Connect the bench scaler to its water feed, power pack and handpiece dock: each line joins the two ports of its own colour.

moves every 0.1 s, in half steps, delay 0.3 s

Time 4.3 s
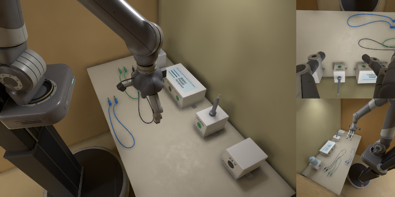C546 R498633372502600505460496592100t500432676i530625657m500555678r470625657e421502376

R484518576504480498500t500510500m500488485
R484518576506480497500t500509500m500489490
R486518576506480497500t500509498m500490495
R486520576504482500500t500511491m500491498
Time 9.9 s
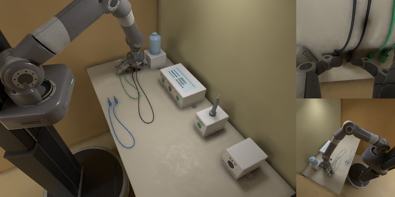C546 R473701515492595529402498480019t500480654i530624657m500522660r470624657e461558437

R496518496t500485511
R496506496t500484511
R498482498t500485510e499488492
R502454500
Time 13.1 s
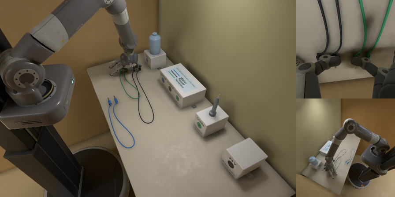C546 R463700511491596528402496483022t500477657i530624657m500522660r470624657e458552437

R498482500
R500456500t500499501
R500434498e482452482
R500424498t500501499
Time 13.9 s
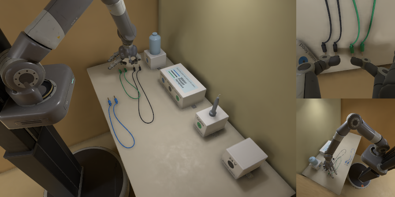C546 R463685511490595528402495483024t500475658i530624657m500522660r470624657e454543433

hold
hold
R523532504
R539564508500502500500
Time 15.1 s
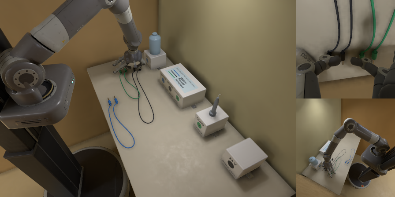C546 R469698512490596528401494485024t500475658i530624657m500522660r470624657e459553435

R477508496
R479508496
R486510498
R494508499
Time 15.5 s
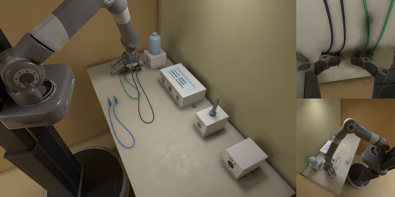C546 R465699511491596528401495485024t500475658i530624657m500522660r470624657e458552437

Rt500500501
R498506500
Rt500499502
hold
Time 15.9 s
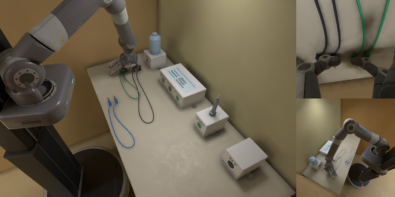C546 R463700511491596528401495486023t500476657i530624657m500522660r470624657e457552437

R498502500
R498494500500500502500t500498502
R498480500t500498502
R500454500t500499501e487464487
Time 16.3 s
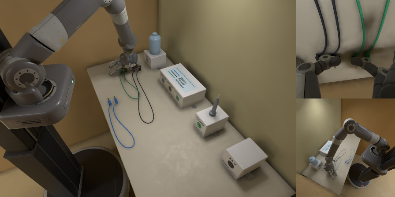C546 R463700511491596528401495486023t500476657i530624657m500522660r470624657e457552438

R500432498t500500499
R500422500
R500426500
R500444500
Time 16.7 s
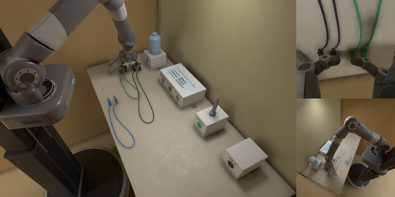C546 R463693511491595528401495486024t500475659i530624657m500522660r470624657e456548436

R500464500
R500484500
hold
hold
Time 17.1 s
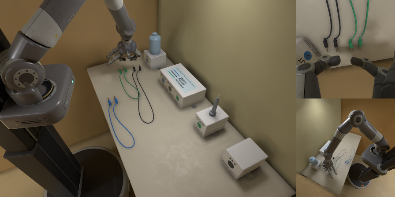C546 R462679511491595528401495486024t500475658i530624657m500522660r470624657e452538431

hold
R521532504500498500500
R541564506500496500500
R539582504500494500500
R520578502
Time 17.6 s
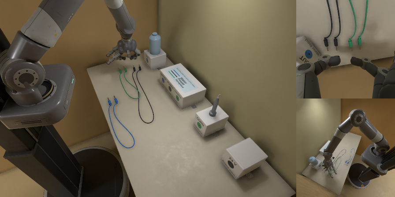C546 R463678511491596528401495486024t500475658i530624657m500522660r470624657e451537430

R506552499502498498500
R500526500
R494512499
R485506496500500500500
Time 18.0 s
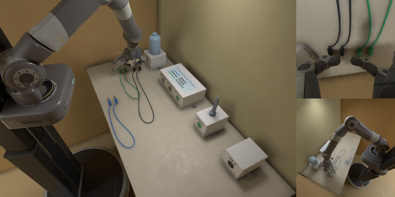C546 R469694512489596527402494482024t500475658i530624657m500522660r470624657e459550433

R481506496
R479508496
R479508496
R479508496
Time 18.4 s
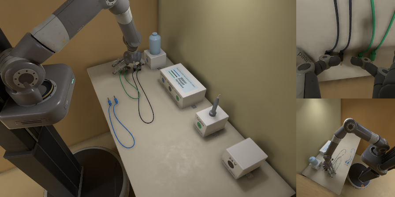C546 R468698511490596528402495482024t500475658i530624657m500522660r470624657e460553435

R485508496
R494508499
hold
R498504498t500500501
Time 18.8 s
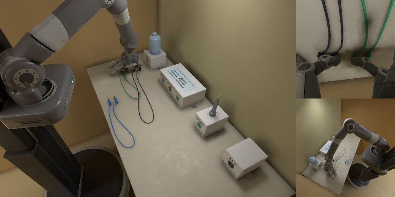C546 R463700511490596528402495482024t500475658i530624657m500522660r470624657e458552436

hold
Rt500499502
R500502500
R500492500
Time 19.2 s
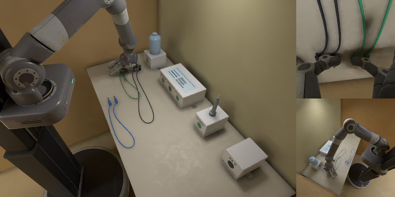C546 R463700510490596528402495482023t500476657i530624657m500522660r470624657e458552437

R498478500
R498452500e487466487
R500432500t500500499e480450480
R500422500e479446476
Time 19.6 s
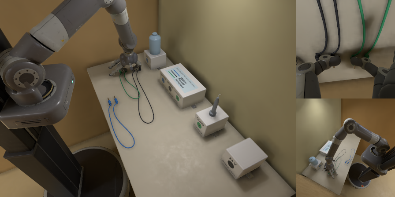C546 R463699510490596528402495482024t500475658i530624657m500522660r470624657e457551436

R500426498e481450474
R500444500e486464479
R500466500e491480487
R500486500
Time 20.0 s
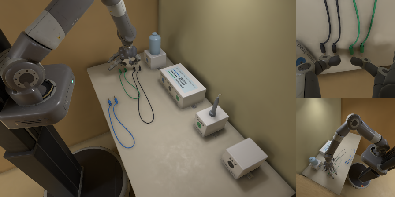C546 R462686510490595528402495482024t500475658i530624657m500522660r470624657e454542432

R500496500
hold
hold
R516516502
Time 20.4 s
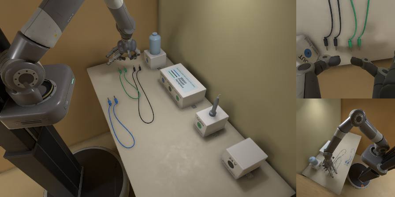C546 R462678510490596528402495482024t500475658i530624657m500522660r470624657e451537429

R531534505
R535556506
R527570505
R514564502
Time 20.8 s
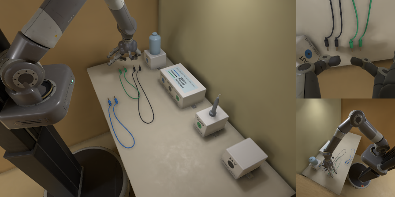C546 R466681511490596528402495482024t500475658i530624657m500522660r470624657e454540430

R506548501
R502530500
R500520500
R494510499
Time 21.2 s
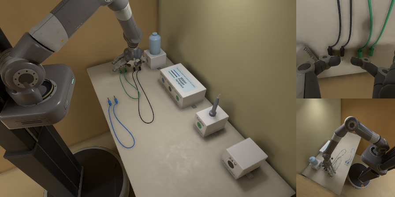C546 R470694512490596528402495482024t500475658i530624657m500522660r470624657e459549433

R485506496
R481506496
R479508496
R479508496
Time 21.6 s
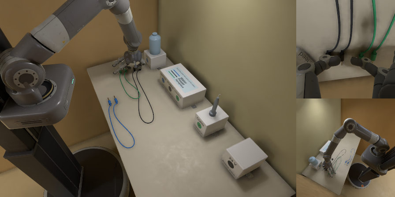C546 R469698512490596528402495482024t500475658i530624657m500522660r470624657e460553435

R479508496
R483508496
R492508499
hold
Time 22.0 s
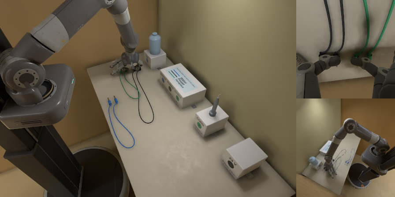C546 R464700511490596528402495482024t500475658i530624657m500522660r470624657e459553436

Rt500500501
Rt500499502
R498504498500500502500
hold
hold
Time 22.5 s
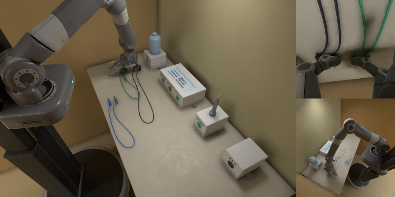C546 R463700511491596528402496482023t500476657i530624657m500522660r470624657e458552437

R500492500
R500478500
R500454500
R500432500e480450482
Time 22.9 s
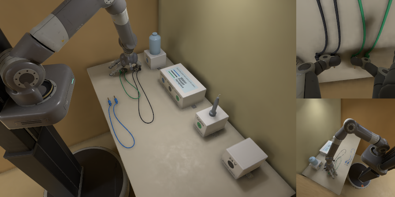C546 R463700510490595528402495482023t500476658i530624657m500522660r470624657e458552437

R500422500t500500499
R498426500
R500446500
R500466500
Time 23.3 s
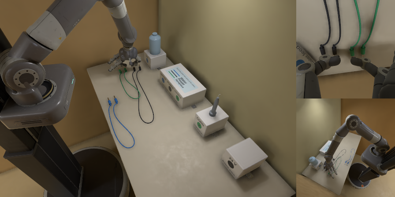C546 R463689511490595528402495482024t500475659i530624657m500522660r470624657e456545434

R500484500
hold
hold
hold
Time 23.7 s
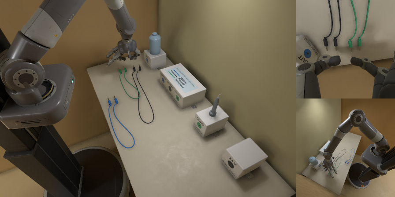C546 R462678511490595528402495482024t500475658i530624657m500522660r470624657e452537429

R514516501
R528534503
R535556504
R529570505500498500500
R514564502
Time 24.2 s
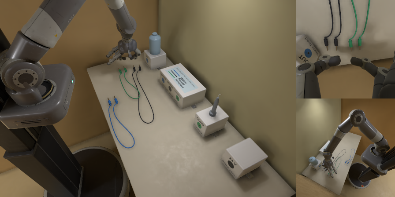C546 R464679511490595528402495482024t500475658i530624657m500522660r470624657e453538429

R506548501
R500530500
R498518498
R494510499
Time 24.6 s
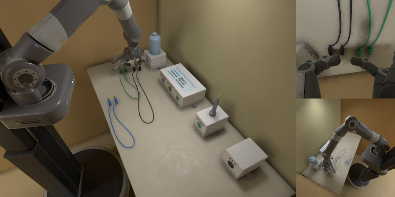C546 R470693512489596527402494481024t500475658i530624657m500522660r470624657e459550433

R486506498
R479506496
R479508494
R479508494
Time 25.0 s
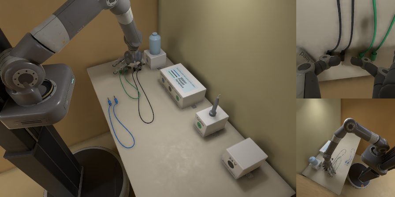C546 R469698512489595528402495481024t500475658i530624657m500522660r470624657e460553434

R479508496
R486508498
R494508499
R498506498
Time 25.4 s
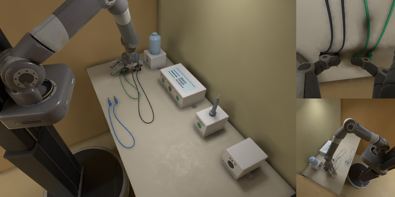C546 R465699511489595528402495481024t500475658i530624657m500522660r470624657e459553435

Rt500500501
hold
hold
R500492500t500499502
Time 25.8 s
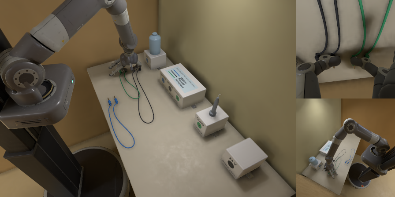C546 R463700510490595528402495481023t500476657i530624657m500522660r470624657e458553436

R500476500
R500452500t500499501
R500432498e478450482
R498422498t500500499e474444479
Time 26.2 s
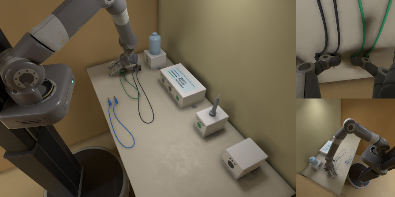C546 R463699510490595528402495481023t500476658i530624657m500522660r470624657e458551436

R498426500
R500444500
R500466500
R500486500
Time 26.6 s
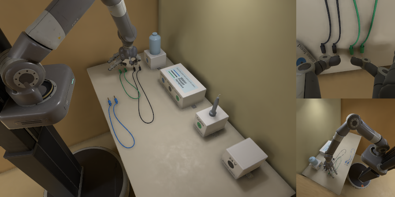C546 R462686510490595528402495481024t500475658i530624657m500522660r470624657e454542432

hold
R502500500
hold
R502502500
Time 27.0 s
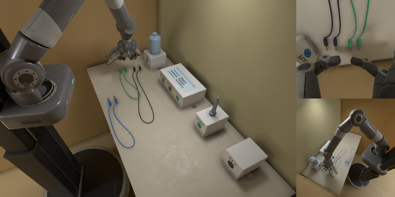C546 R462678510490595528402495481024t500475658i530624657m500522660r470624657e452537429

R514516502
R529532505
R533554507
R527568505
